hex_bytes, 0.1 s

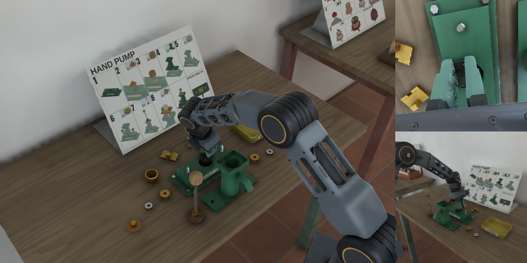R 35 932 907, 23 95 20, 65 0 -76, 13. Camera 1009, 0 69 73, 100 0 0

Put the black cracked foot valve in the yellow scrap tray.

90C77F82A800800800FFC
